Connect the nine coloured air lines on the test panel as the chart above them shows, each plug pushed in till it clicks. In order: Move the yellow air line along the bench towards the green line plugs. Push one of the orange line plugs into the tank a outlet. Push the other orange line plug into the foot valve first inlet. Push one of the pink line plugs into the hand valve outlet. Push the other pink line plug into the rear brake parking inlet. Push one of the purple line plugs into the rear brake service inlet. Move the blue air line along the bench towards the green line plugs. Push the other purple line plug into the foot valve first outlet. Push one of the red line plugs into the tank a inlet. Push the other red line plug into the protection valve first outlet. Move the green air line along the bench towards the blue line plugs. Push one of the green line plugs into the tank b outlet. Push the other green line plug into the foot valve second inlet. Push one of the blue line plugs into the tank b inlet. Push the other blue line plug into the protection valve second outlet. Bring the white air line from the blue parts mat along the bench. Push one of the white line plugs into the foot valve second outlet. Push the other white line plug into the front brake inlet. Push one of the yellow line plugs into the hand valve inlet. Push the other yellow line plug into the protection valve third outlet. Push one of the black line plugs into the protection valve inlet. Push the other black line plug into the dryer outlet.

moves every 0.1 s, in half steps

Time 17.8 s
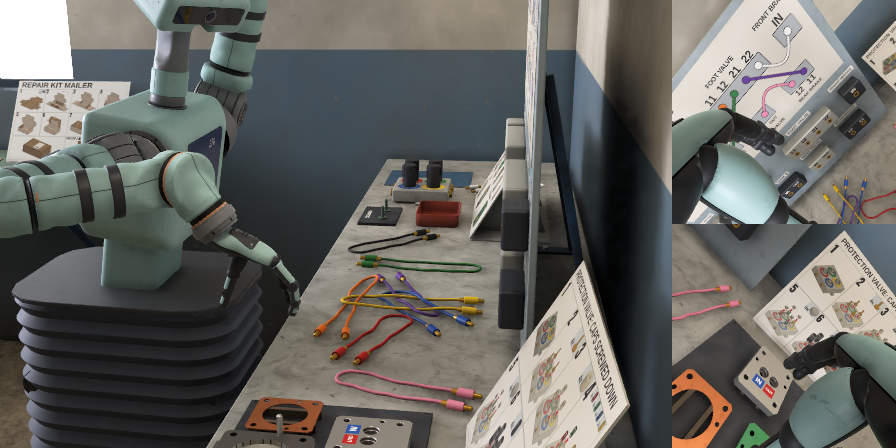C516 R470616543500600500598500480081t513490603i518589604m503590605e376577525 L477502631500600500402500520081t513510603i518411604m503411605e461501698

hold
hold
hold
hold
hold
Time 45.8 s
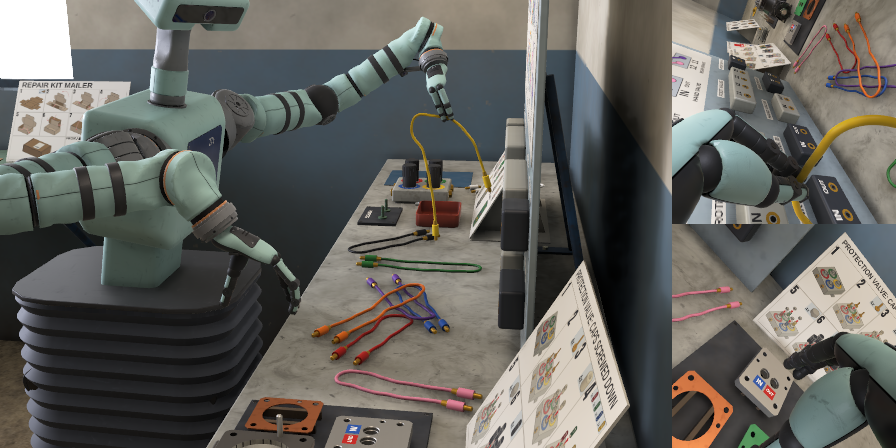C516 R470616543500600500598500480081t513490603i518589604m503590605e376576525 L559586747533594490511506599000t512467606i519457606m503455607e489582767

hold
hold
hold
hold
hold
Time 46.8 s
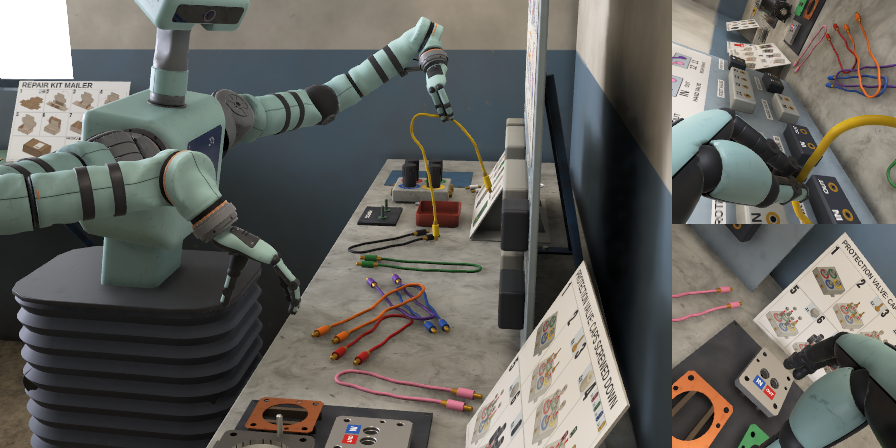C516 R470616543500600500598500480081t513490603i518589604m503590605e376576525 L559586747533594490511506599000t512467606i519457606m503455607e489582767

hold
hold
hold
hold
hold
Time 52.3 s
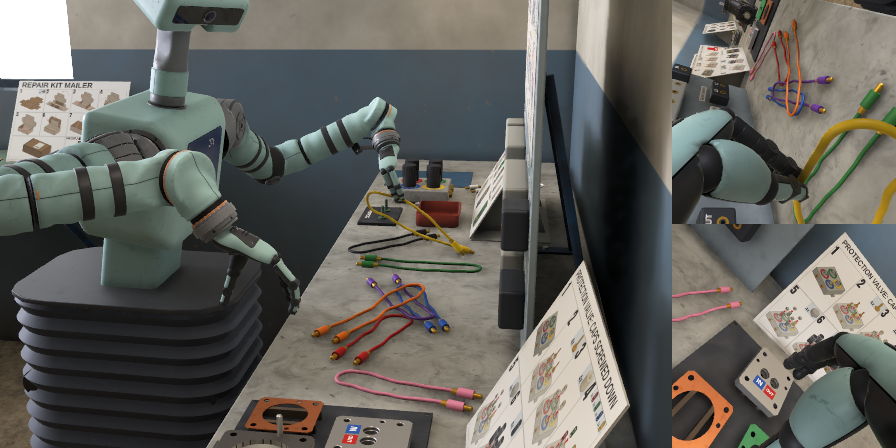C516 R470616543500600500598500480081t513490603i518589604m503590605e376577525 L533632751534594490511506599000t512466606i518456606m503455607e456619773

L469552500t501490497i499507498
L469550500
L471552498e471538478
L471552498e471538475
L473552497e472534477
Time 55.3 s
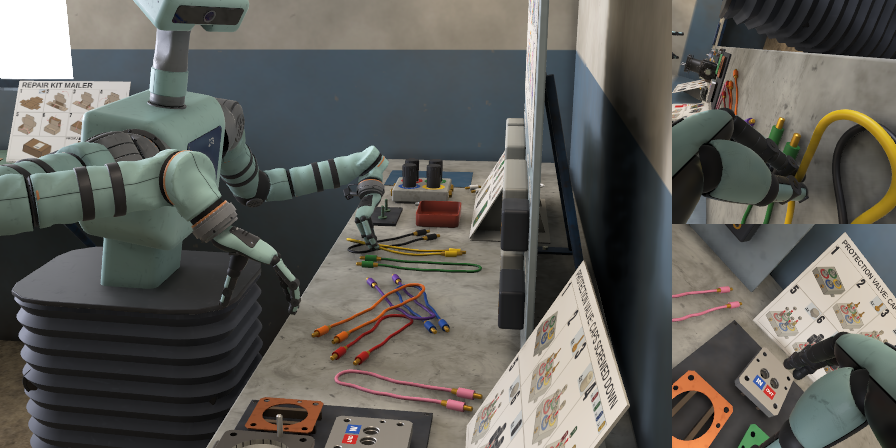C516 R470616543500600500598500480081t513490603i518589604m503590605e376577525 L519660750529594481538507592000t512466606i518456606m503455607e448629768

L520442498500494500500
L522438498499494498500e523474515
L523438500499494498500e523476512
L522438498500496500500
L522438498
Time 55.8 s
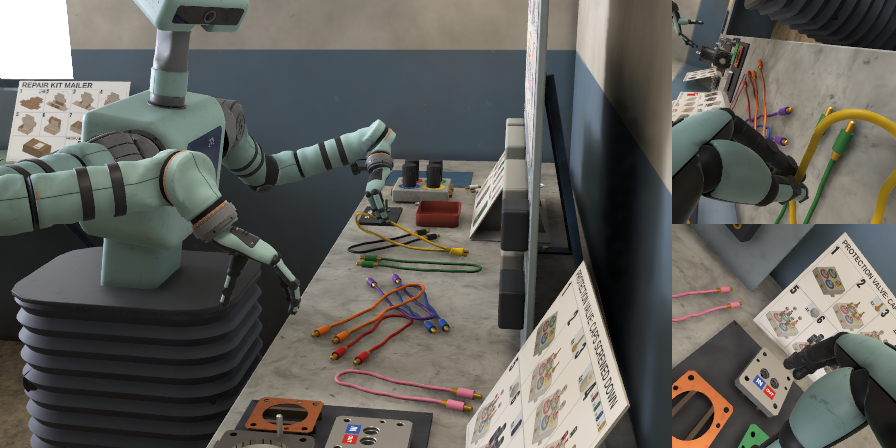C516 R470616543500600500598500480081t513490603i518589604m503590605e376577525 L526644749530594483533506594000t512467606i518456606m503455607e454621772

L521440499
L521438499
L522438498
L521440499
L517450501
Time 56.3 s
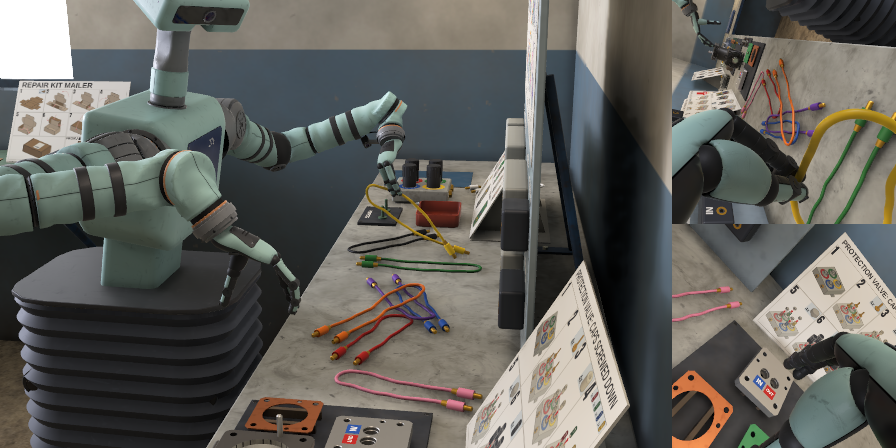C516 R470616543500600500598500480081t513490603i518589604m503590605e376577525 L532627749530594483533506594000t512467606i518456606m503455607e462609776

L512464500
L502492499
L490518499e493524492
L484536500
L481548500
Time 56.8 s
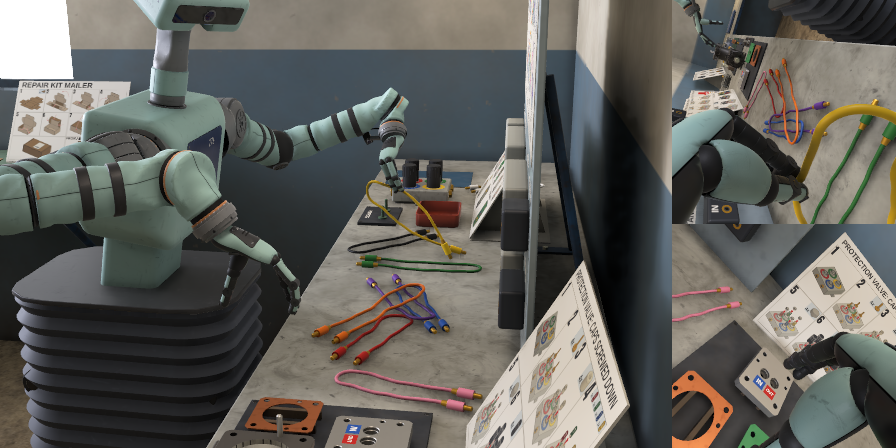C516 R470616543500600500598500480081t513490603i518589604m503590605e376576525 L533628749530594483533506594000t512467606i518456606m503455607e462610775

L478552499
L479550501
L479550501
L477552500500498500500
L476550498500496500500
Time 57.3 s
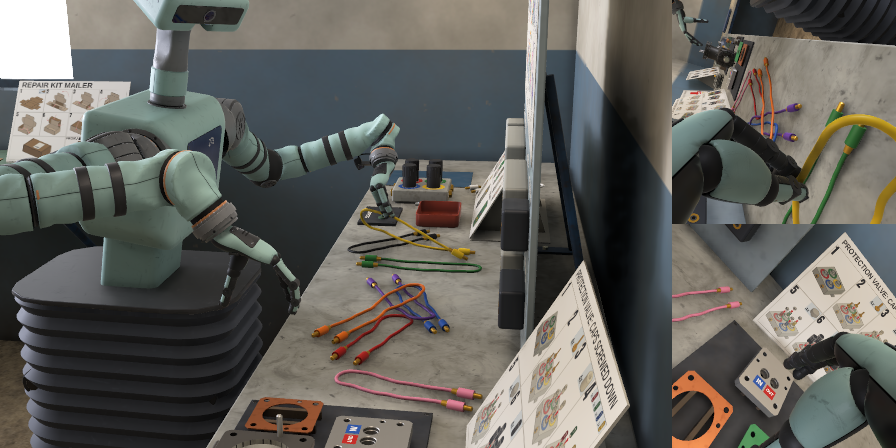C516 R470616543500600500598500480081t513490603i518589604m503590605e376576525 L527643749530594483533507594000t512467606i518456606m503455607e455620772

L476548498500496500500e474542480
L477550500500496500500
L478550499500494500500
L478544499
L478540499500496500500
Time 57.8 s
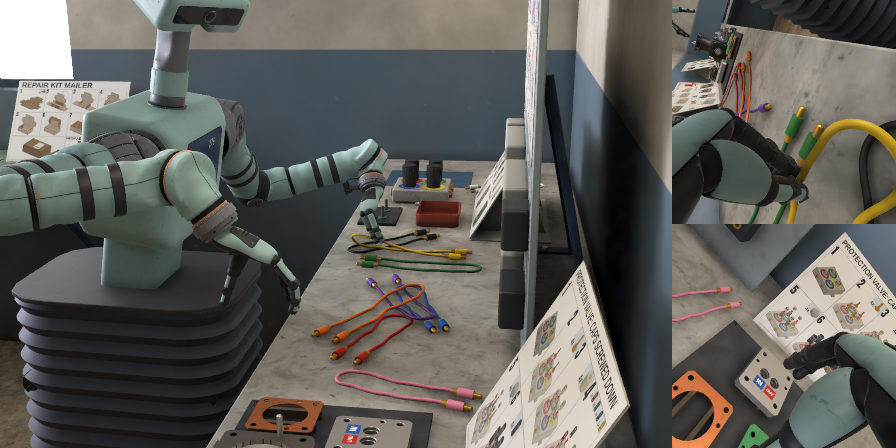C516 R470616543500600500598500480081t513490603i518589604m503590605e376577525 L521658749531594484528507596000t512467606i518456606m503455607e447630767

L481532500500496500500
L486522499
L493510500
hold
hold
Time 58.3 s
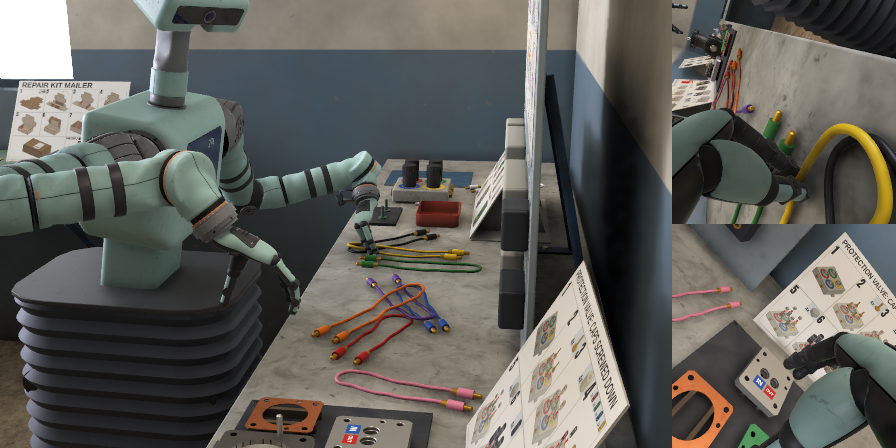C516 R470616543500600500598500480081t513490603i518589604m503590605e376577525 L519663749531594484527507596000t512467606i518456606m503455607e444634764

hold
hold
Lt501490497
Lt501496498i500502499m501500498
Lt501507499i500490501m500492499
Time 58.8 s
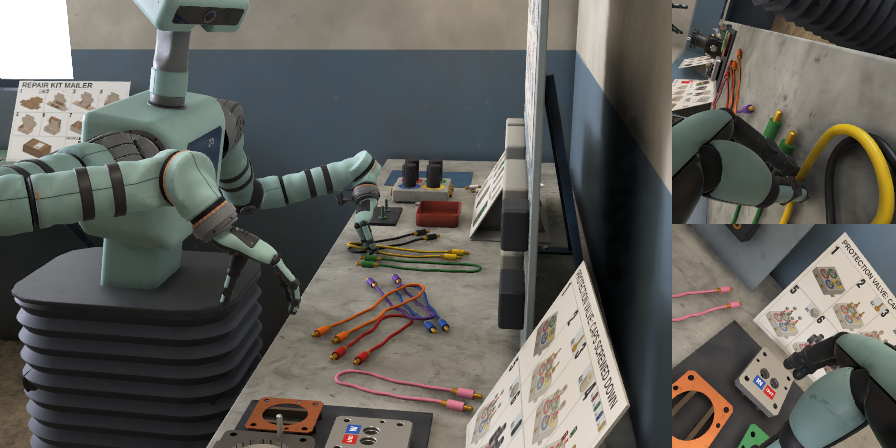C516 R470616543500600500598500480081t513490603i518589604m503590605e376577525 L519663749531594484527507596000t512467606i518456606m503455607e444634764

Lt500514499i500487500m500486499
Lt500514499i500482500m500486499
Lt500510499i500490498m500491499
Li500496499
hold
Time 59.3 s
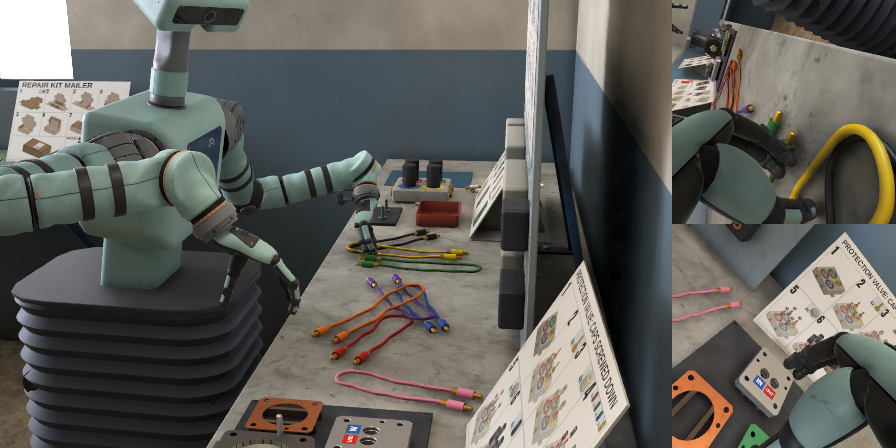C516 R470616543500600500598500480081t513490603i518589604m503590605e376577525 L519663749531594484527507596029t513481604i518440605m503439605e444634764

hold
hold
Lm500501500
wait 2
L497494499
L497488499
L498478501
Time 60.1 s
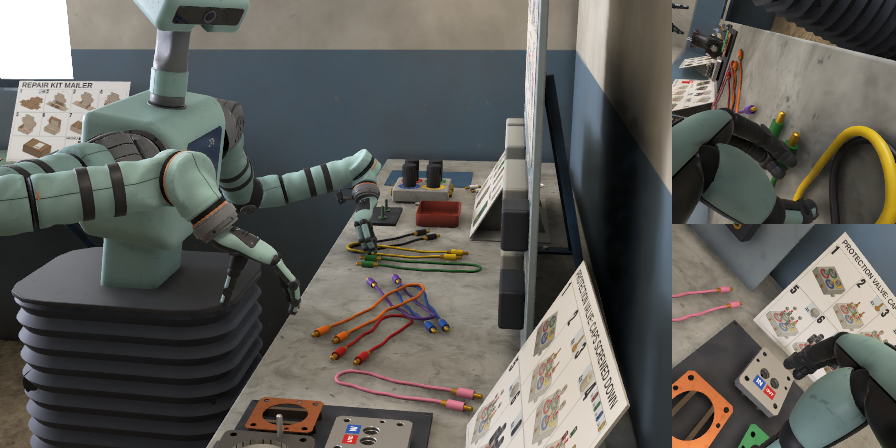C516 R470616543500600500598500480081t513490603i518589604m503590605e376577525 L518662749531594485527507596029t513482604i518440605m503440605e444633765

L498468501
L498456501e503482512
L498446501e503476517
L499440498500500500500e504470523
L499444498
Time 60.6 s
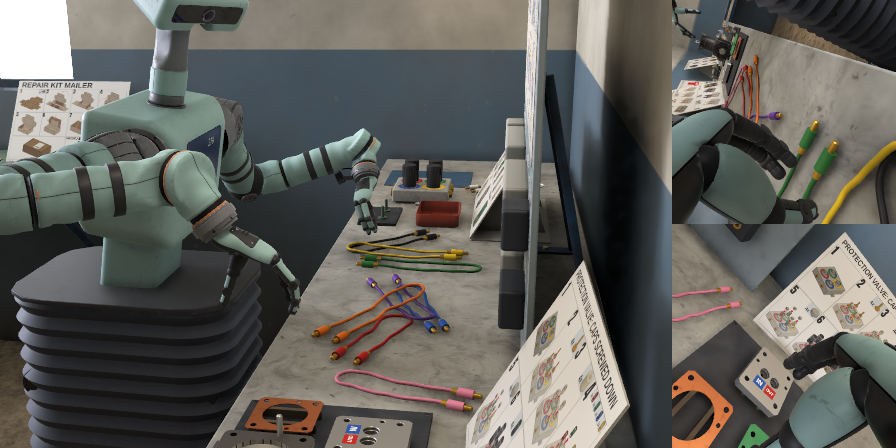C516 R470616543500600500598500480081t513490603i518589604m503590605e376576525 L518649749531594485527506596029t513482604i518440605m503440605e445627769

L500464500
L498486501
hold
hold
L499484494t500499500i500501500
L498472480500502500500t500497500i500503500
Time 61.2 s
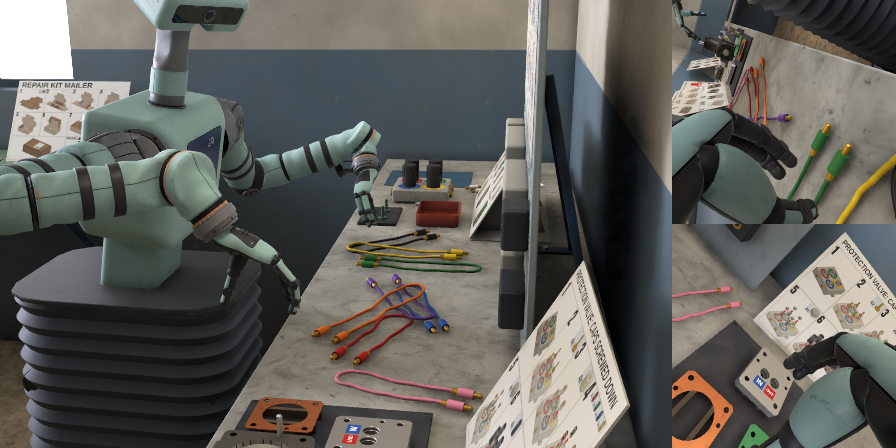C516 R470616543500600500598500480081t513490603i518589604m503590605e376576525 L519645748531594485527507596029t513482604i518440605m503440605e445624772

L495470449499512498500t500499500i500501500
L491474419497526495500t500497500i500502500m500501500
L487480403496538493500t500501500i500499500e533506490
L482488399494548494500t500501500e542510484
L478494397492552495500e547510481
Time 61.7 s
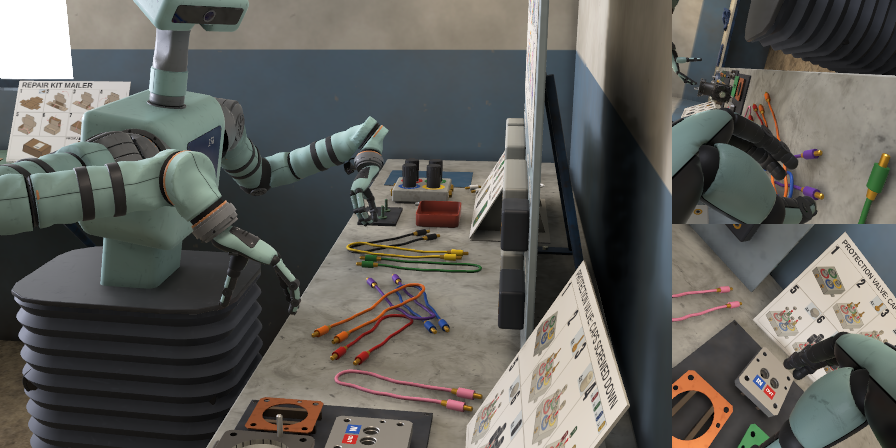C516 R470616543500600500598500480081t513490603i518589604m503590605e376576525 L516639726529592475552507585026t513480604i518441605m503441605e452624771

L475496396491552493500e551512477
L474498397491552493500e554514470
L473502400491552496500e557516464
L472502398489552497500e561516457
L470504399489552497500e563518449
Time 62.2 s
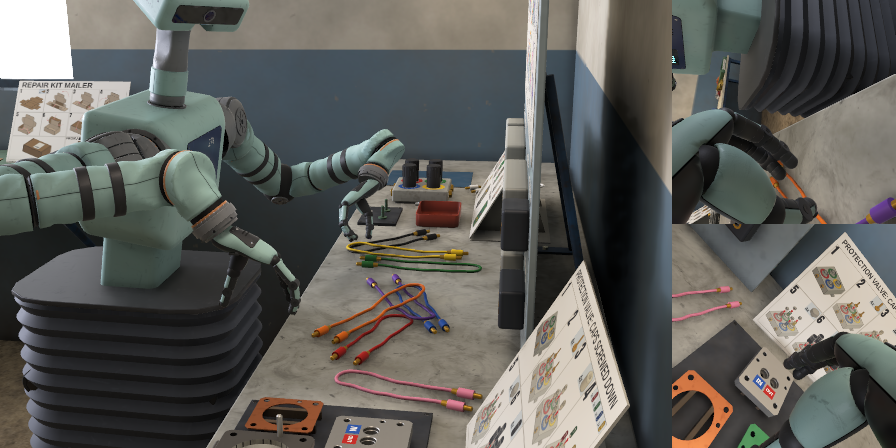C516 R470616543500600500598500480081t513490603i518589604m503590605e376576525 L509640697516589456586509550027t513481604i518441605m503441605e467627762

L470504399489552497500e565518441
L469506397490552499500e566518431
L469508397490552499500
L469508397490552499500e568500422
L470510399489550502500
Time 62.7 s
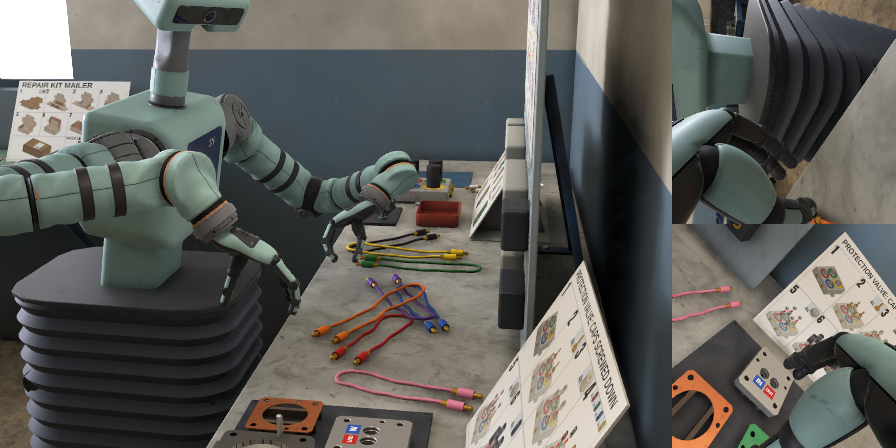C516 R470616543500600500598500480081t513490603i518589604m503590605e376577525 L501643669492584447599510502027t513481604i518441605m503441605e486630743

L470512399490550503500
L472516398489552502500e557486396
L476520400490552503500e553476394
L480526412492550502500e547470395
L485530428492546502500e538466403
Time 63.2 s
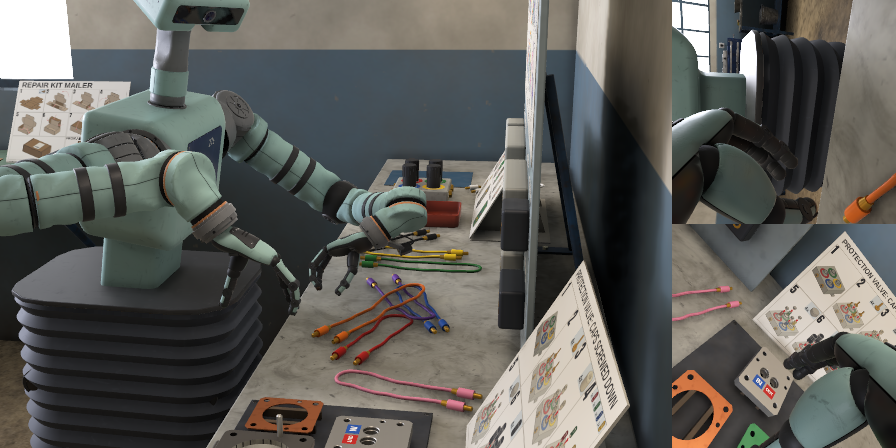C516 R470616543500600500598500480081t513490603i518589604m503590605e376577525 L494648644465580450590513458027t513481604i518441605m503441605e501626715

L492526456494534501500e522472431
L498520480496520500500e510484462
L497510495
L498502501
hold
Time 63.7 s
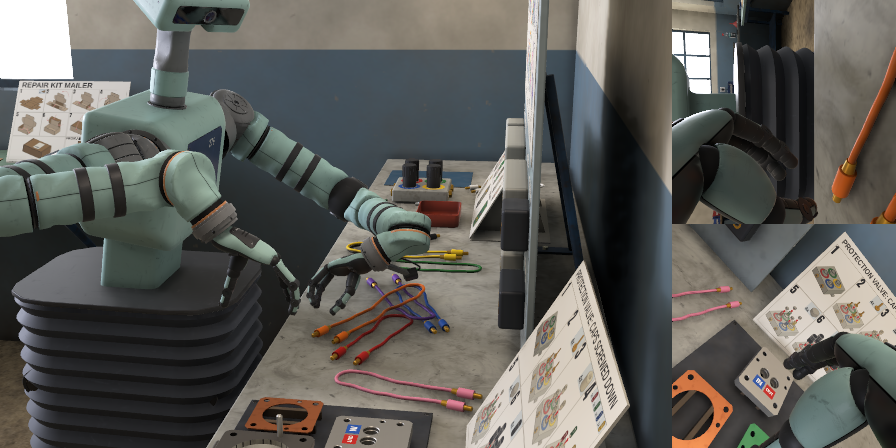C516 R470616543500600500598500480081t513490603i518589604m503590605e376577525 L492654635454577457578512439027t513481604i518441605m503441605e504622705

L498498501500500500500
hold
L498500501
L497512502500502500500
L495526503
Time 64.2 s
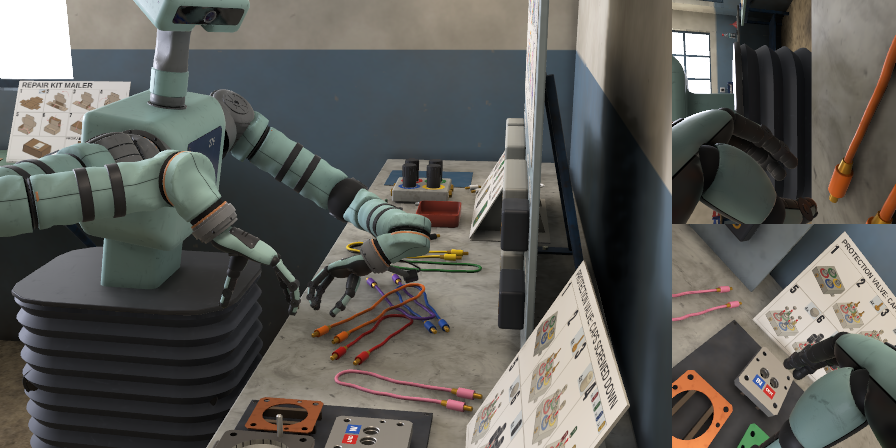C516 R470616543500600500598500480081t513490603i518589604m503590605e376577525 L492655635453577457577513438027t513481604i518441605m503441605e504622704

L497532502499502498500
L498530501499502498500
L498524501
L499518503
L499510503
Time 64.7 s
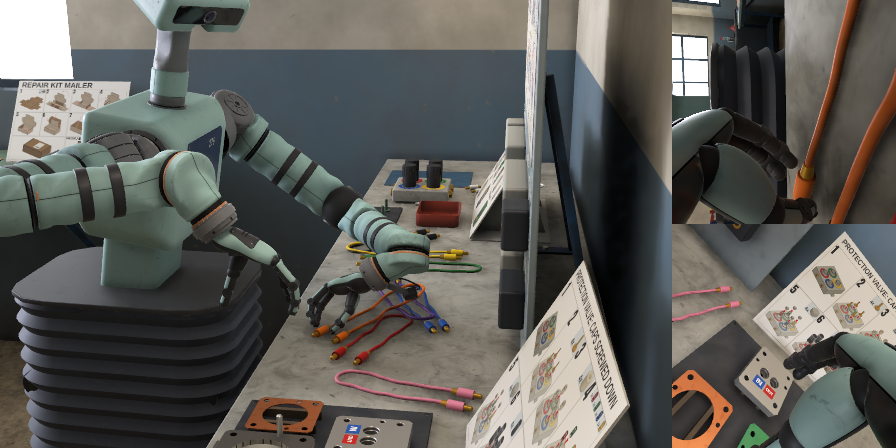C516 R470616543500600500598500480081t513490603i518589604m503590605e376577525 L491663635453577458577512437027t513481604i518441605m503441605e501626703

L498504501
hold
hold
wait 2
L498498504
L499500505
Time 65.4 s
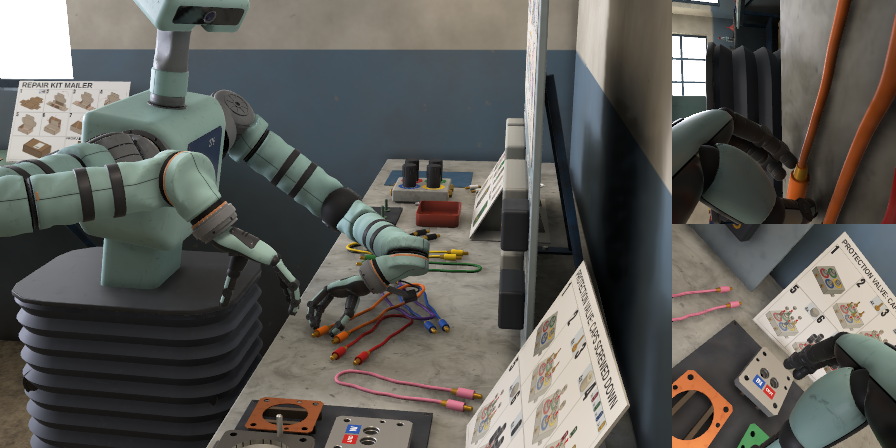C516 R470616543500600500598500480081t513490603i518589604m503590605e376577525 L491664635453577457577512437027t512481604i518441605m503441605e500627703

hold
L499498503
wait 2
Lt501496501i500505500m500504501
hold
Lt501495500i500505500m500505500
Lt501494500i500505500m500506500
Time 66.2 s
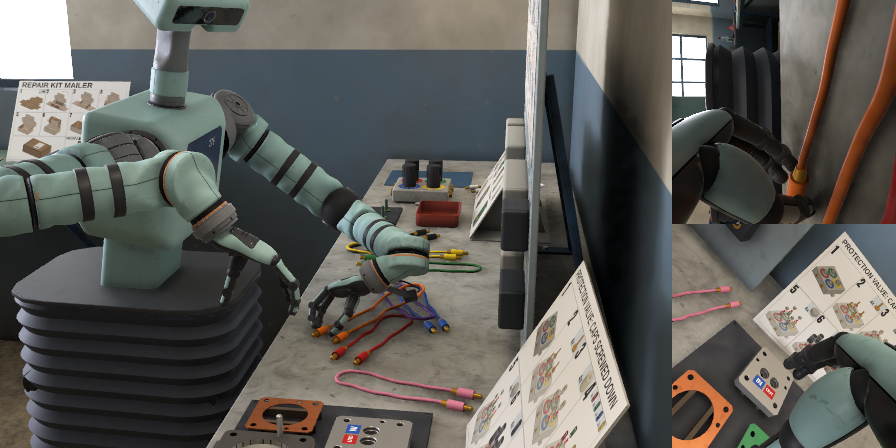C516 R470616543500600500598500480081t513490603i518589604m503590605e376577525 L492664636453577457577512437020t512478605i518446605m503445606e500627703

Lt501494500i500505500m500506500
Lt501495500i500505500m500505500
Lt501494500i500506500m500506500
Lt500499500i500501500m500506500
Lt501497499i500503499m500501499
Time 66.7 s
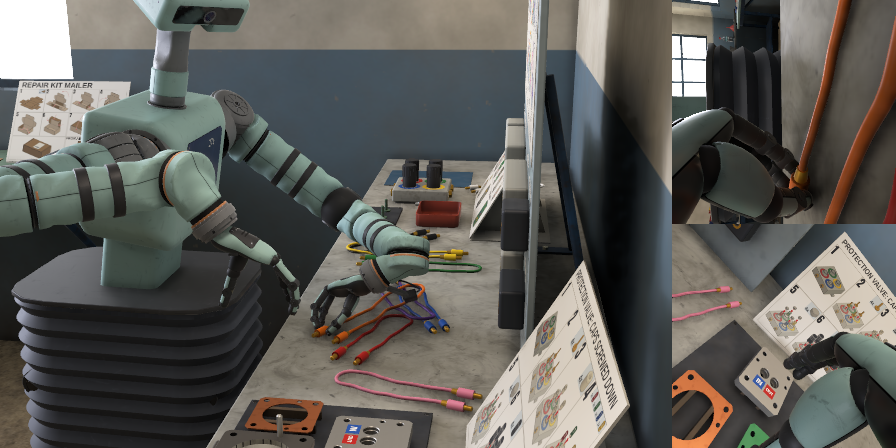C516 R470616543500600500598500480081t513490603i518589604m503590605e376577525 L491664636453577457577512437010t512474605i518449606m503452606e500626703

Lt501489496i499507497m501502498
Lt502482494i499512496m501504497
Lt502479492i499514495m501506497
Lt502485495i500511496m500505498
L499496503t502484494i500512495
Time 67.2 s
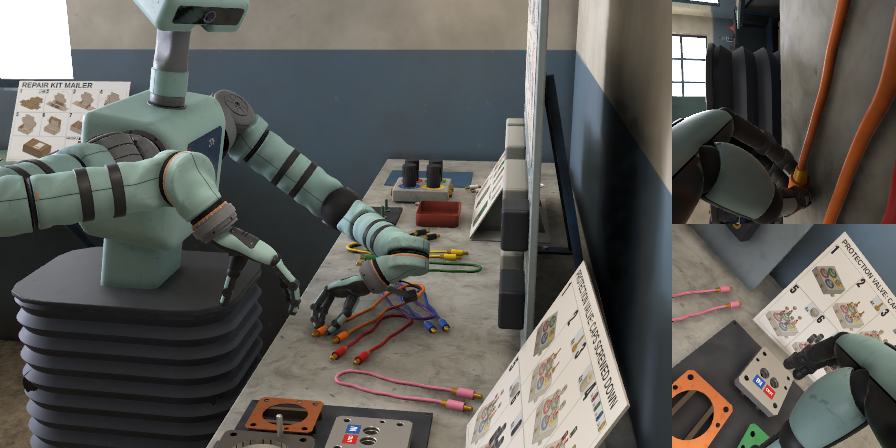C516 R470616543500600500598500480081t513490603i518589604m503590605e376577525 L491664636453577457577512437008t512472605i518450606m504452605e500626703

Lt502485495i499511496
Lt502486495i499510496
hold
hold
L499484503500494500500
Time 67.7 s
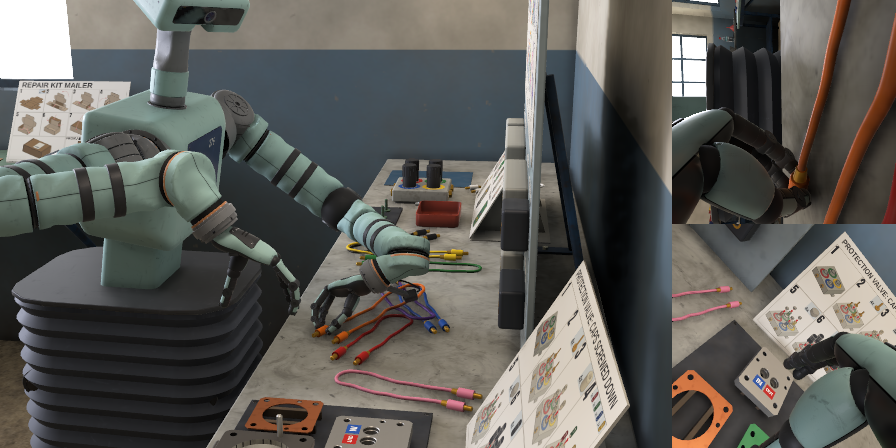C516 R470616543500600500598500480081t513490603i518589604m503590605e376577525 L492664636453577457577512437008t512472604i518450606m503452605e500626703

L502468508499486498500
L515448526499472498500
L528434544499458498500t503484495i499511496
L543438561499454498500t503482493i499512495m501506497
L554450571497454499500t503480493i498513495
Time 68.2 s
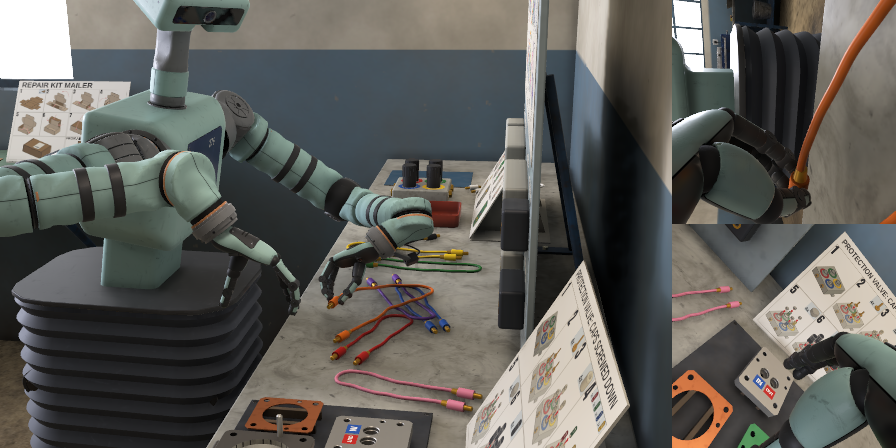C516 R470616543500600500598500480081t513490603i518589604m503590605e376577525 L498651644470578445592510463008t512472604i519451606m503452605e501625720

L558460575497452499500e478496588
L559468576499452498500m500507497e471496580
L560472578499452498500i500514495e469492574
L562476577499452498500
L562482577501454497500
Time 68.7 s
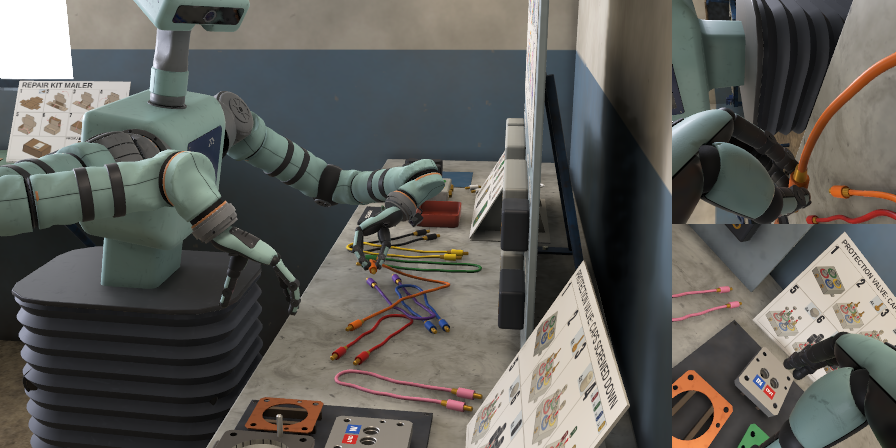C516 R470616543500600500598500480081t513490603i518589604m503590605e376577525 L514643662496577437600508503008t512472605i518450606m503452606e493623743

L562484577501454497500
L564484576501452497500
L563484574501452497500
L563486574501454497500
L564488573502452496500
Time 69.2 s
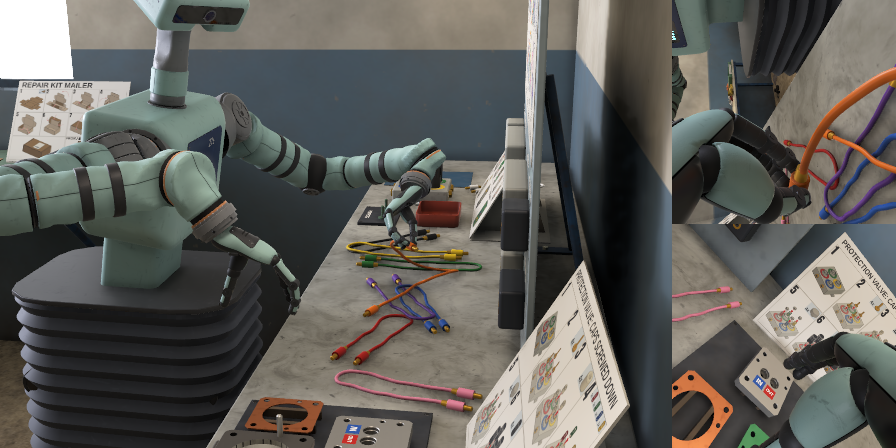C516 R470616543500600500598500480081t513490603i518589604m503590605e376577525 L535639685528577443586505551008t512472605i519451606m503452606e484619756

L566490572503452498500
L565488571502452499500
L567488570502452496500
L570490568502452496500e496500505
L573490564503452498500e503500498
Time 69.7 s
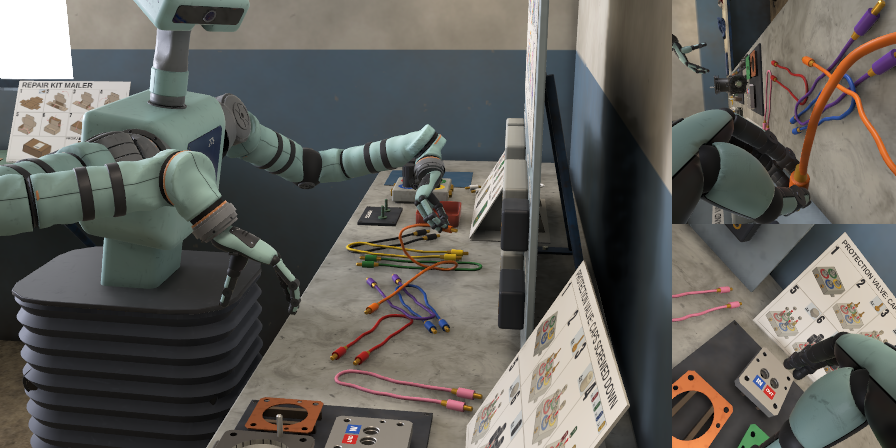C516 R470616543500600500598500480081t513490603i518589604m503590605e376577525 L555636706551578464555503584008t512471605i519451606m503452606e481617761

L574490558503452498500
L571492546503456498500
L564492529503462498500
L548494514503476498500
L530496503502488499500
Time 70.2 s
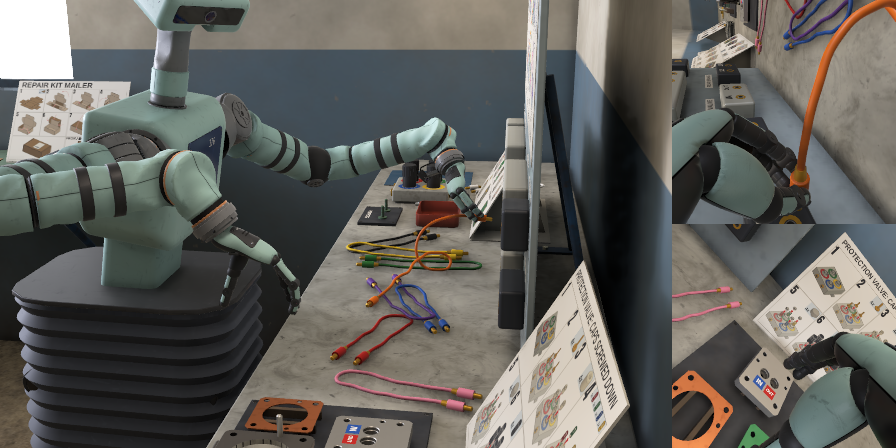C516 R470616543500600500598500480081t513490603i518589604m503590605e376577525 L573635717561578485523501597007t512471605i519450606m503452605e486616758

L512496497
Lt504484494i498513495m500506497
L499496498t504486496i498511496m500505498
hold
Lt502486495m501504498
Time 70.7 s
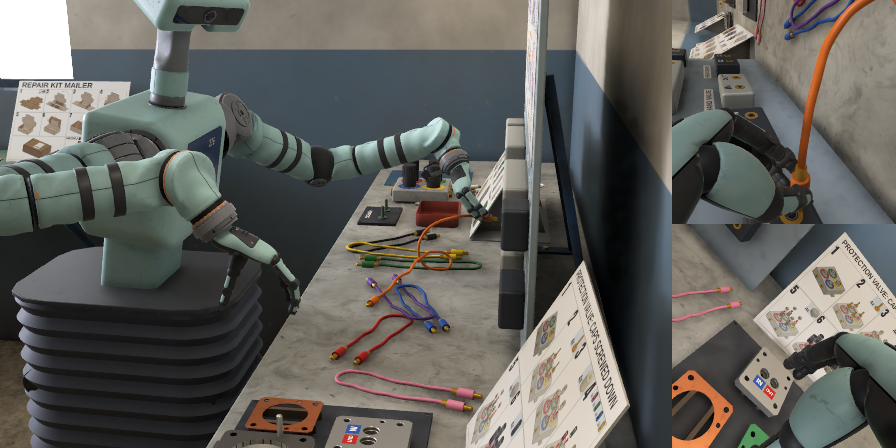C516 R470616543500600500598500480081t513490603i518589604m503590605e376577525 L576635717561578487520500598008t514472605i519450606m503453605e487615757

Lm501503498
L498498501501502497500
L500498500497506488500
L500496500495512480500
L500496500496510486500
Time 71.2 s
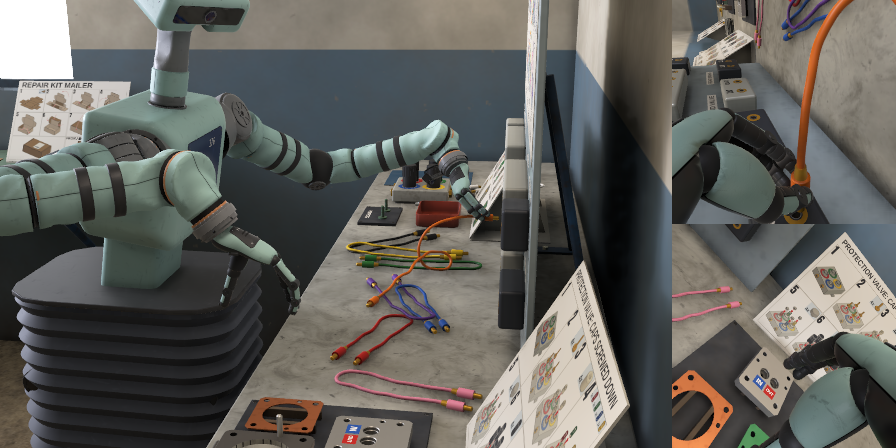C516 R470616543500600500598500480081t513490603i518589604m503590605e376577525 L576634717567572483525500597008t514472605i519450606m504453605e486618756

hold
hold
hold
hold
Lt500486495
hold
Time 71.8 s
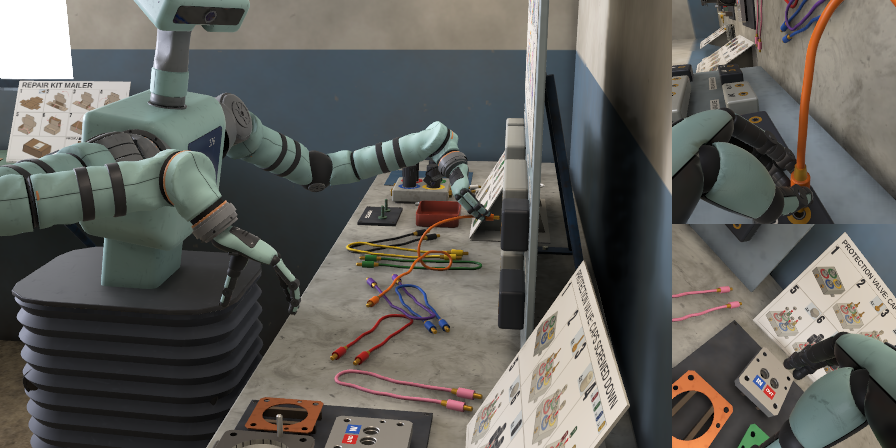C516 R470616543500600500598500480081t513490603i518589604m503590605e376577525 L577634717568571482526500597008t514472605i519450606m504453605e486618756

L497496499
hold
hold
hold
L500498500500500496500
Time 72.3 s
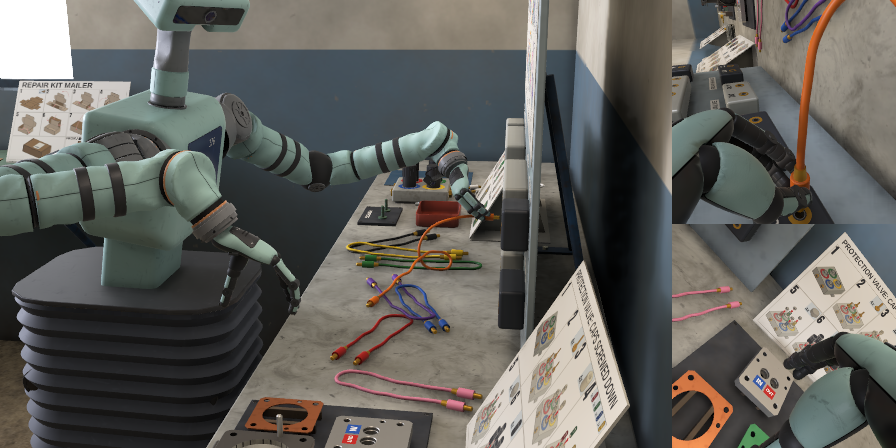C516 R470616543500600500598500480081t513490603i518589604m503590605e376577525 L577634717568571482526500597008t513472605i519450606m504453605e486618756

L501500502498500492500
L503500501
L506498499
L508496498
L508496498
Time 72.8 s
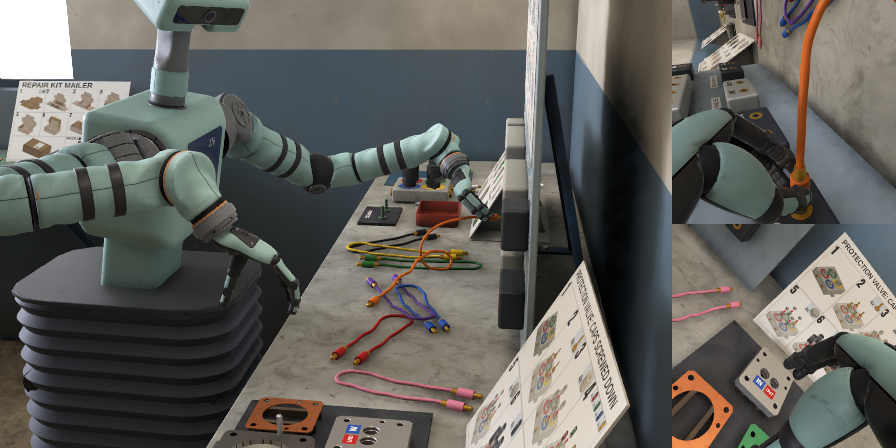C516 R470616543500600500598500480081t513490603i518589604m503590605e376577525 L578634716570568481526500596008t513472605i519450606m504453605e486619755

hold
L501498502t501485495i498512495m500503499
Lt500486495m500502499
Lt501484495i499513495m500503499
L500498500t501482494i499514495m500504499
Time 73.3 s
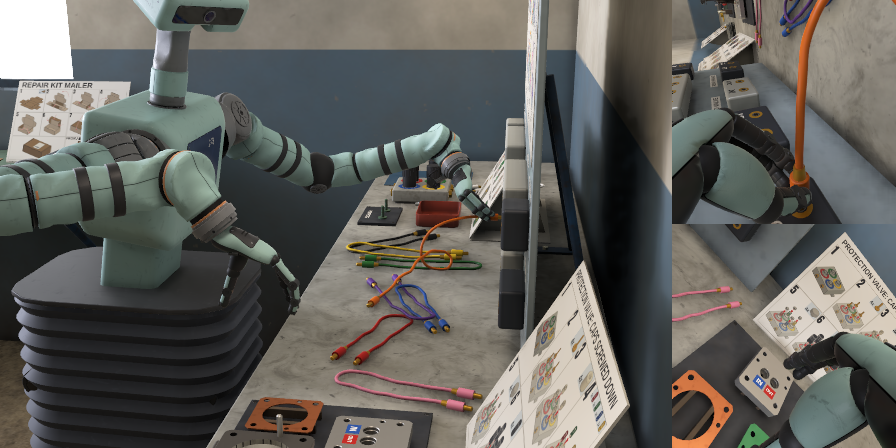C516 R470616543500600500598500480081t513490603i518589604m503590605e376577525 L579634716570568481526500597008t513472604i518450606m504453605e487619754

Lt501481493i499515494m500504498
L504498500
L509498499i499516493m500505498
L511498498
L511498498
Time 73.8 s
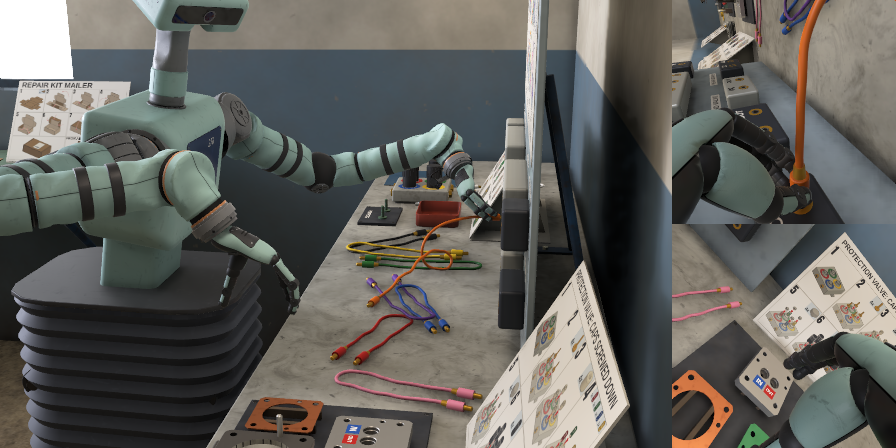C516 R469616543500600500598500480081t513490603i518589604m503590605e376577525 L580634716570569481526500597007t514471604i518450606m503453605e488618754

hold
hold
hold
L500498500t500490497i499508497m500502499
L496500500t499500500i500501500m500500501
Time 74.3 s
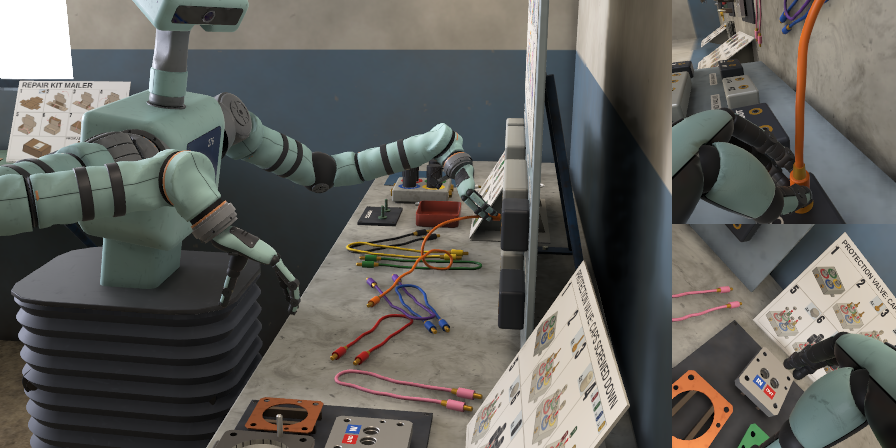C516 R470616543500600500598500480081t513490603i518589604m503590605e376577525 L580634716570569481526500597008t514471605i519449606m503453605e488618753

L488500500502498503500t500501500i500499500m500499500
L482500501503494510500t500502500i500499500m500498500
L484500500503490512500t501501500i500498500m500497500
L487498498503490512500t501502500i500497500m500497500
L493498500t500505500i500495500m500492500
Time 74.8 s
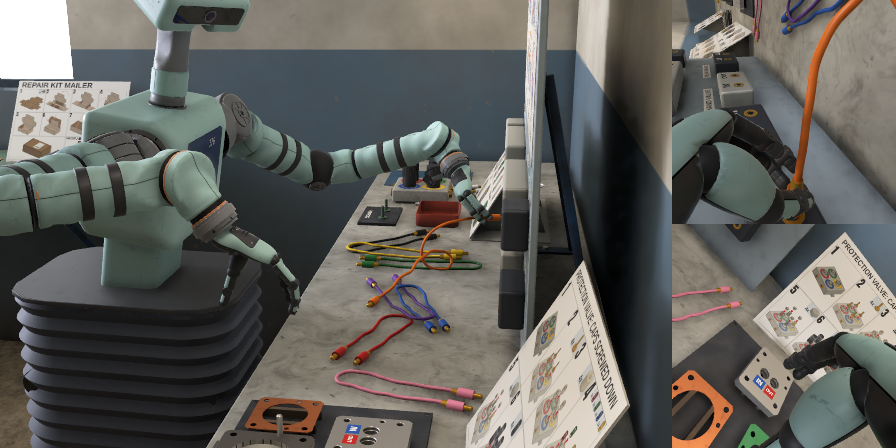C516 R470616543500600500598500480081t513490603i518589604m503590605e376577525 L577635716565575487520499598015t514475605i519446606m503449606e486617756

Li499496499
Lt499502500m501495500
hold
Lt500495500i500503500m501504500
Lt500493500i500504501m500506500
Lt500493499i500504500
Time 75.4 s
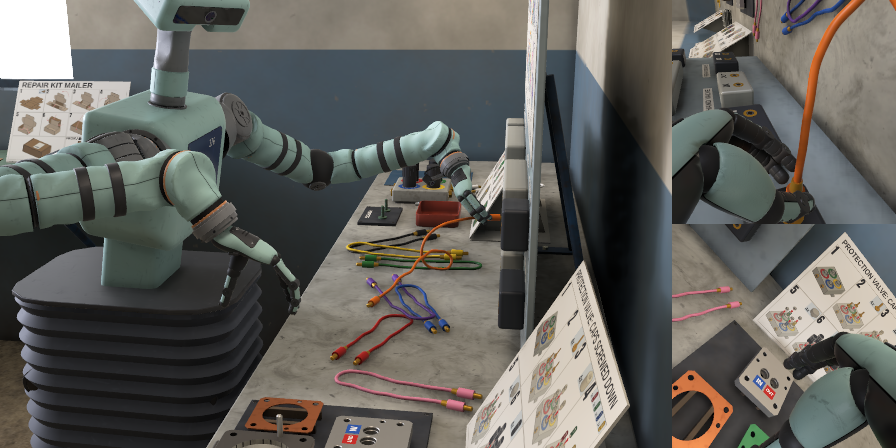C516 R470616543500600500598500480081t513490603i518589604m503590605e376577525 L577635716565575487520500598019t513476605i518445605m504445606e486617756

Lt500494500i500506500m500506500
Lt500499500i500507500m500506500
Lm500506500
Li500507499m500500499
Lt500496499i500504500m500503499
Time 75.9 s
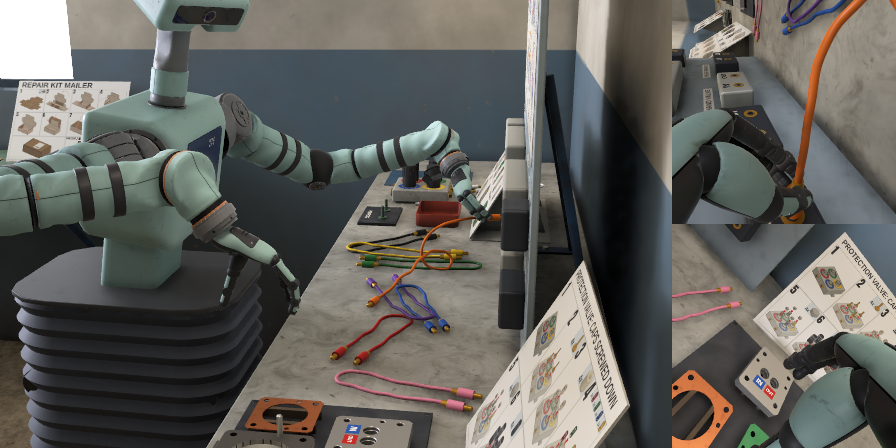C516 R470616543500600500598500480081t513490603i518589604m503590605e376577525 L577635716565575487520500598008t513473605i518454606m503452606e486617756

Lt500490497i500504498m500504498
Lt501486496i499506497m500506498
Lt500488496i499505497m500505498
Li499506498
hold
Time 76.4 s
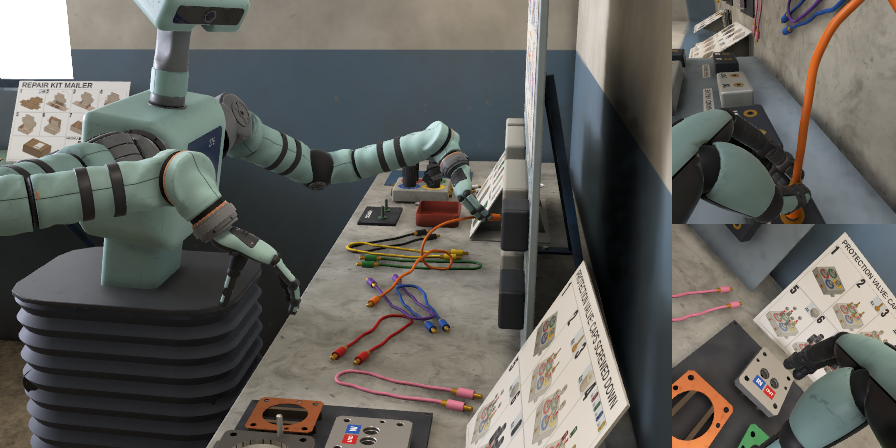C516 R470616543500600500598500480081t513490603i518589604m503590605e376577525 L577635716565575487520500598005t513471604i517454605m503452606e486617756

hold
L500496500
L503494501
L504494500
L509496499t500487496i500507497m501506497
L511496498t500486495i500508496m501507497
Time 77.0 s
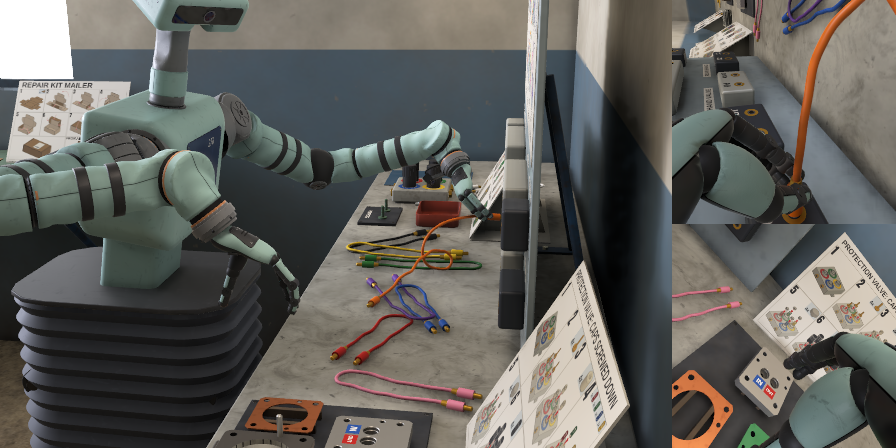C516 R469616543500600500598500480081t513490603i518589604m503590605e376577525 L578635716565575487520500598005t514471604i518455605m503452606e487617756

L513498499t500485495
L513500499
L513498499
hold
L514500501
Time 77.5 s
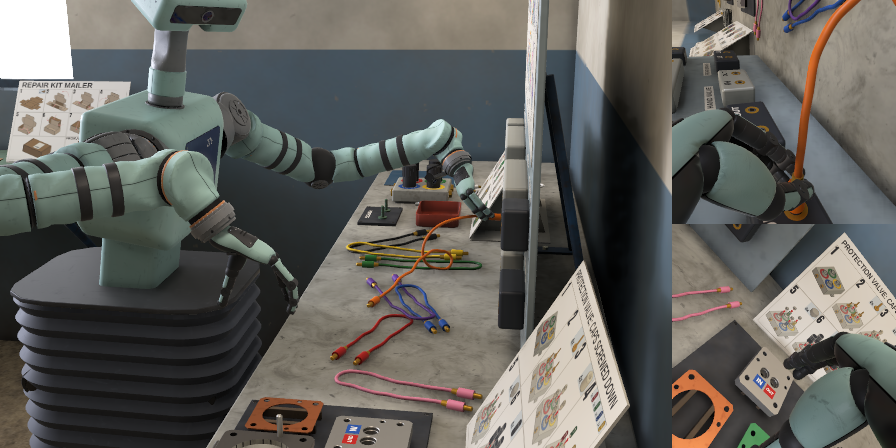C516 R469616543500600500598500480081t513490603i518589604m503590605e376577525 L578635716565575487520500598004t518470604i519454605m504452606e488616755

hold
L514500501
L513500499
hold
L510498501
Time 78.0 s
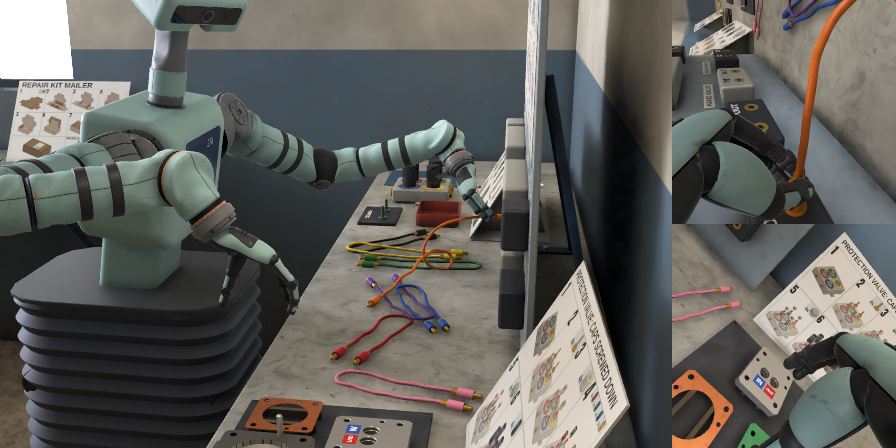C516 R469616543500600500598500480081t513490603i518589604m503590605e376577525 L580635716565575487520500598004t518470604i519454605m504452606e489616754

hold
hold
L504498500
L499498498
L495498499
L490496499
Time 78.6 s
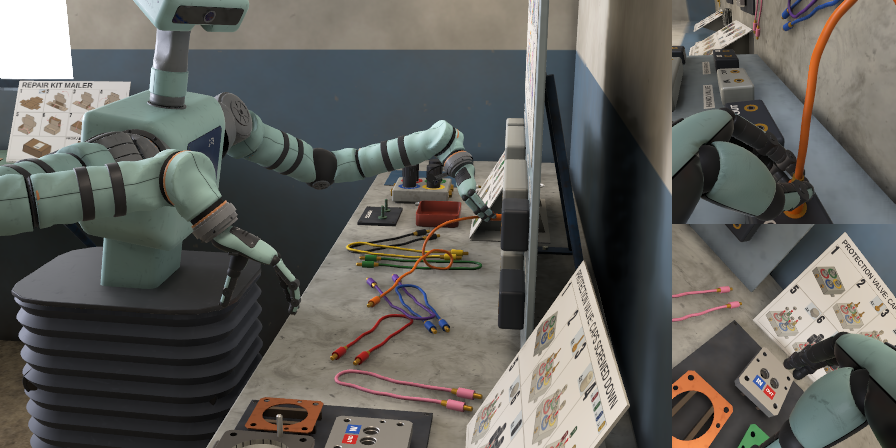C516 R470616543500600500598500480081t513490603i518589604m503590605e376577525 L579635716565575487520500598004t517470605i519454605m504452606e488616755

hold
L493496500t498487495i498508497
Lt498485495i498509497
hold
L497496499t499485495
